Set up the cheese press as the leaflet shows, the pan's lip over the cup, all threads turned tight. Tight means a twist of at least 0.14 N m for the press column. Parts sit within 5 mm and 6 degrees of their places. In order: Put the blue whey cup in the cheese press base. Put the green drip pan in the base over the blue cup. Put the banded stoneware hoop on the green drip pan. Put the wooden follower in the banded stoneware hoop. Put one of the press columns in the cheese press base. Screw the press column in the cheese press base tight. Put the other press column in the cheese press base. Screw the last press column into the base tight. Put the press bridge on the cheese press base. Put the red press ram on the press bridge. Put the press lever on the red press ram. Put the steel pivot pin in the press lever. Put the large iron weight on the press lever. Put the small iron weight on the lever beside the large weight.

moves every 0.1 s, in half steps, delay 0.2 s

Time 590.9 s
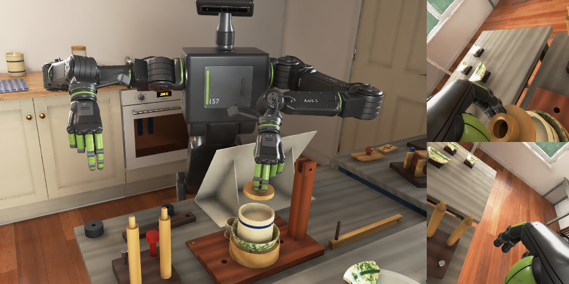C522 R428593460500600500530500404072t515503625i524590626m506590625r490540566l479539560e379563544 L532619471499600500508500600036t515483624i524432626m506431625r490457555l478458551e610571512

hold
hold
hold
hold
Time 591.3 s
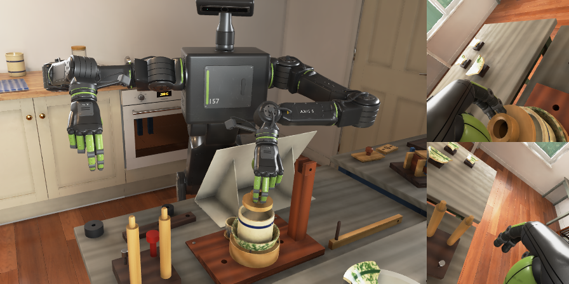C522 R428594460500600500529500404072t515503625i524590626m506590625r490540566l479539560e379563544 L531626471499600500505500600036t515483624i524432626m506431625r490457555l478458551e609576512

hold
L505498503
L506496505
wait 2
L501498502
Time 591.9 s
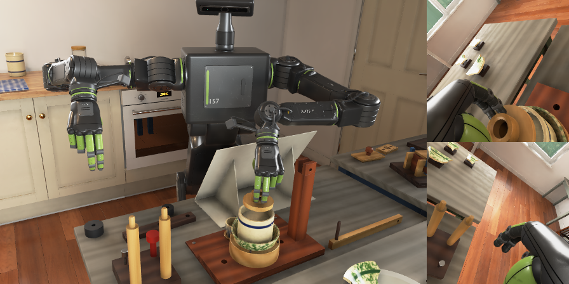C522 R428594460500600500529500404072t515503625i524590626m506590625r490540566l479539560e379563544 L532625471499600500505500600036t515483624i524432626m506431625r490457555l478458551e610575512

hold
L501502502
L501504502
L500506500499500498500
L500508500
L500508500
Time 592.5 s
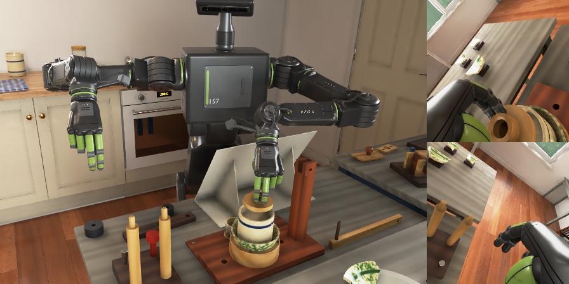C522 R428594460500600500529500404072t515503625i524590626m506590625r490540566l479539560e379563544 L532626471499600500505500600036t515483624i524432626m506431625r490457555l478458551e609576512

L500508500
L500508500499500498500
L501508502
L501506502
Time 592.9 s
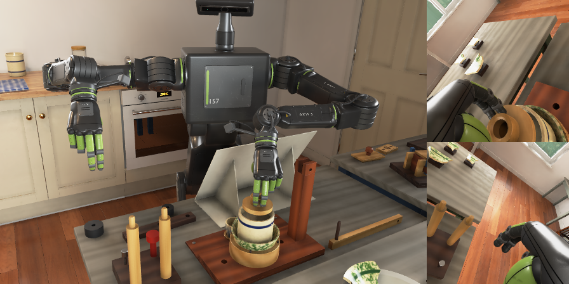C522 R428594460500600500529500404072t515503625i524590626m506590625r490540566l479539560e379563544 L531629470500600500505500600036t515483624i524432626m506431625r490457555l478458551e608577511

L501508502
L501508502
L501508502
L501508502
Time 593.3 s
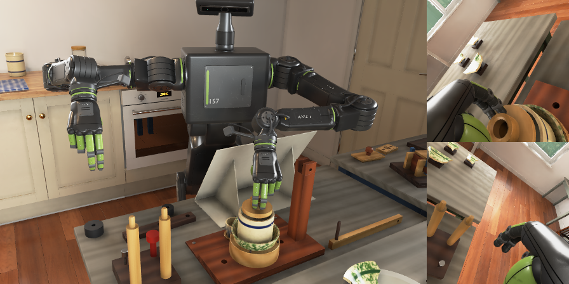C522 R428594460500600500529500404072t515503625i524590626m506590625r490540566l479539560e379563544 L531631470501600500505500600036t515483624i524432626m506431625r490457555l478458551e608578511

L502508501
L502508501
L503508503e499496498
L501508504e499498498
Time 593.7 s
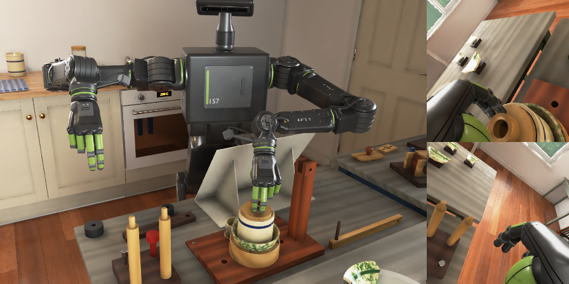C522 R428594460500600500529500404072t515503625i524590626m506590625r490540566l479539560e379563544 L531633470501600500505500600036t515483624i524432626m506431625r490457555l478458551e608580512

L501506502
L501506502
L501508504
L503508503
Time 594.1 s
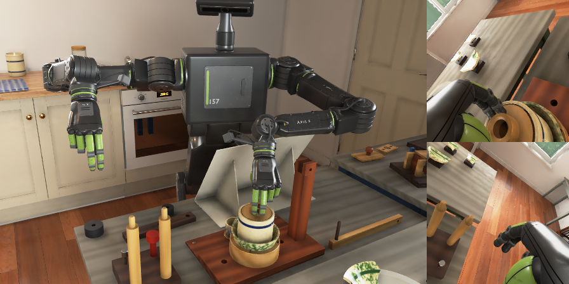C522 R428594460500600500529500404072t515503625i524590626m506590625r490540566l479539560e379563544 L531635470501600500505500600036t515483624i524432626m506431625r490457555l478458551e608580512

L502506501
hold
hold
R513502496500498500500t500505500i500496500m500494500 Lt501484497i499509498m500507497
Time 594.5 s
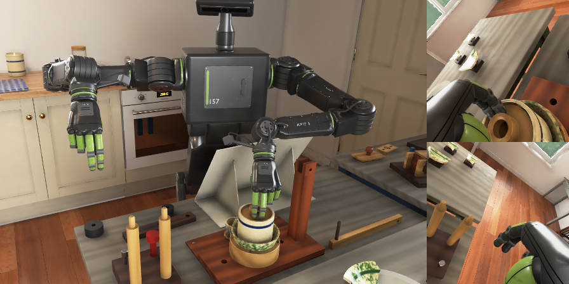C522 R428594460500600500529500404072t515503625i524590626m506590625r490540566l479539560e379563544 L531637470501600500505500600036t515483624i524432625m506431625r490457555l478458551e608581512

R530506489500496500500t500511500i500490500m500488500 Lt500494499i500503499m500503499
R554512479500494500500t500511500i500490500 Lt500501500i500499500m500499500
R575518471500492500500t499504500i500491500m501495500 Lt500503500i500497500m500497500
R592524466498490501500t499503500i500496500m501498500 L502494501t500504500i500495500m500495500
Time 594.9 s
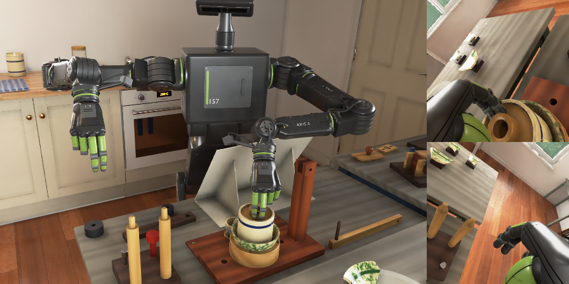C522 R431595459500600500531500405063t516508625i524586626m506584626r490540566l479539560e379562541 L531637470501600500505500600036t515483624i524432626m506431625r490457555l478458551e608581512

R601528461498488501500t500503500i500498500 L503484503t500508500i499486500m500487500r500502504l501502504
R605530460499488498500m500499500e545460413 L503466503t500504500i499489500m500490500l500501503
R601528461499488498500t500504499i500497499m500497499l500500499e551466415 L509450501t501500500r500502507l501502506
R584528468498490501500t500501500i500499500m500499500l501500500e549478428 L527440498t500497500i500499500m500499500r500500504l500500503
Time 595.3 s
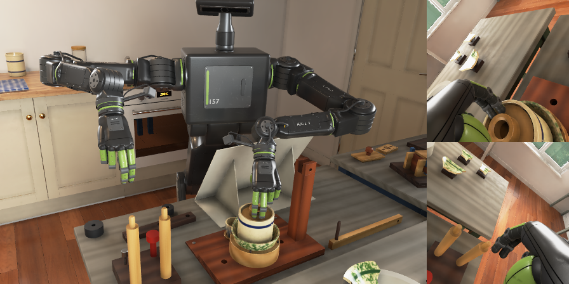C522 R452601450500600500539501408048t515515625i524578626m507578626r490540566l479539560e388552521 L531635470501600500505500600053t515490624i524422626m506421625r490458558l478459553e608579512

R566526478498494501500 L546438494r500500502l500500503
R542520487498496499500i500501500 L570444491500498500500r500500502l500500502
R522514495 L591452485
R508506500 L604460483500498500500r500500502e567468561
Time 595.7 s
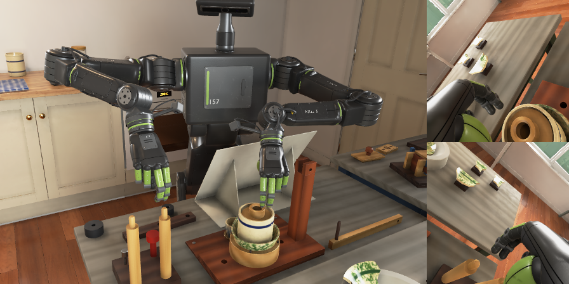C522 R469608443500600500545501411046t515517624i524577626m507577625r490540566l479539560e397549508 L539623468501600500505500600054t515488624i524418626m506418625r490459562l478460557e616572516

L610466483500496500500r500500502l501500501e565472568
R501498502500500500500 L612468483e560480572
L610466485498498501500r500501501e548480569
L606466497l500501501
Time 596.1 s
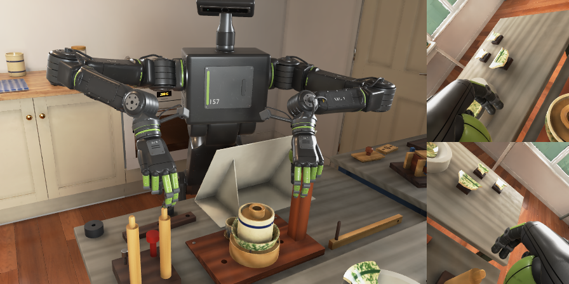C522 R471609442500600500545500411046t515516625i524577625m507577625r490540566l479539560e398549508 L559615465501600500502500600054t515488624i524418626m506418625r490459565l478460559e627567527

L598464514500498500500
L591462537500496500500
L585460558
L579460572499498498500
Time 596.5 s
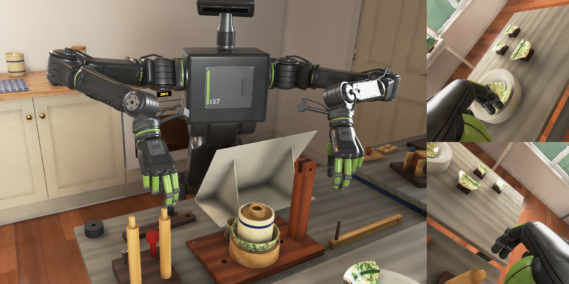C522 R471609442500600500545500411046t515516625i524577625m507577625r490540566l479539560e398549508 L582608464500600500501500600054t515488624i524419626m506418625r490460566l479461560e637564544

L573460576
L566462572502498499500
L557468562
R498498501 L541476544502498499500
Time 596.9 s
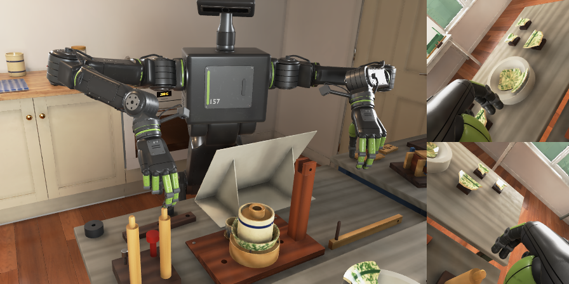C522 R471609442500600500545500411046t515516625i524577625m507577625r490540566l479539560e398549508 L600600479501600499499501600054t515488624i524419626m506418625r490460566l478461560e644562566

L525484528
L510492514
L502496506
L499498502
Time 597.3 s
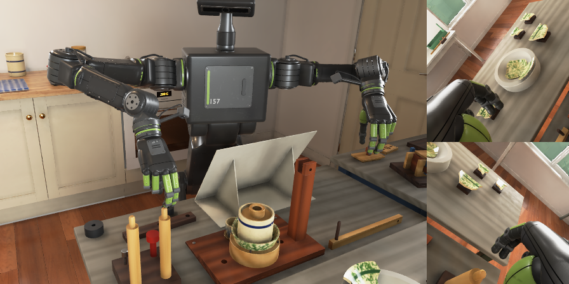C522 R471609442500600500545500411046t515516625i524577625m507577625r490540566l479539560e398549508 L609594489500600500498500600054t515488624i524419626m506418625r490460566l478461560e645561580

hold
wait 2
L496498501
R499496502 L494498502
hold
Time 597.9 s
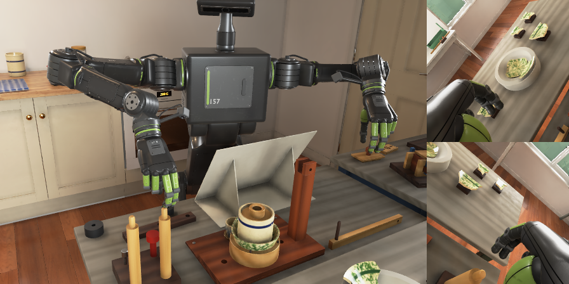C522 R471609442500600500545500411046t515516625i524577625m507577625r490540566l479539560e398549508 L610594490500600500498500600054t515488624i524419626m506418625r490460566l478461560e644561581

hold
hold
R497506505
R497516505500498500500
R500528506
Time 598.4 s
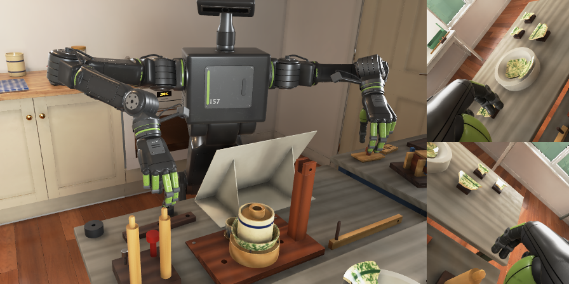C522 R471609442500600500545500411046t515516625i524577625m507577625r490540566l479539560e398549508 L609594490500600500498500600054t515488624i524419626m506418625r490460566l478461560e644561580

R500536506
R499542504499500498500
R499542502
R499540502
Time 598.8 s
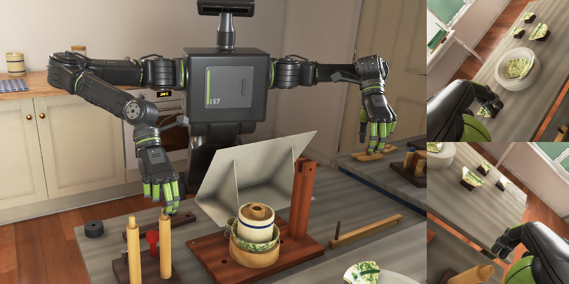C522 R471616443500600500546500411046t515516625i524577625m507577625r490540566l479539560e398551507 L609594490500600500498500600054t515488624i524419626m506418625r490460566l478461560e644561580

R501536502
R499526502
R499514502
R499506502
